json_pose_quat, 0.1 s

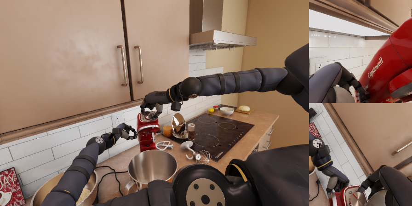R 423 360 433, 38 35 -85, 18 88 44, 17, tips 15 25 124, 15 69 125, 6 44 68, -9 41 60, -21 40 54. L 509 452 294, 52 -63 -58, -84 -22 -50, 6, tips 15 -32 124, 16 -60 125, 6 -45 63, -10 -43 56, -22 -42 51. Camera -154 283 650, 96 8 -28, 7 -100 -5
{"right": {"position": [0.423, 0.360, 0.433], "rotation": [0.172, 0.134, 0.954, 0.207], "gripper": 0.017, "thumb": [0.015, 0.025, 0.124], "index": [0.015, 0.069, 0.125], "middle": [0.006, 0.044, 0.068], "ring": [-0.009, 0.041, 0.060], "little": [-0.021, 0.040, 0.054]}, "left": {"position": [0.509, 0.452, 0.294], "rotation": [0.051, 0.636, -0.621, 0.456], "gripper": 0.006, "thumb": [0.015, -0.032, 0.124], "index": [0.016, -0.060, 0.125], "middle": [0.006, -0.045, 0.063], "ring": [-0.010, -0.043, 0.056], "little": [-0.022, -0.042, 0.051]}}

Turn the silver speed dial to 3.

{"right": {"position": [0.424, 0.359, 0.433], "rotation": [0.150, 0.184, 0.940, 0.243], "gripper": 0.001, "thumb": [0.015, 0.029, 0.123], "index": [0.015, 0.067, 0.125], "middle": [0.006, 0.044, 0.067], "ring": [-0.010, 0.041, 0.060], "little": [-0.021, 0.040, 0.055]}, "left": {"position": [0.508, 0.452, 0.294], "gripper": 0.000, "thumb": [0.016, -0.044, 0.121], "index": [0.017, -0.048, 0.121], "ring": [-0.010, -0.043, 0.055], "little": [-0.021, -0.041, 0.051]}}
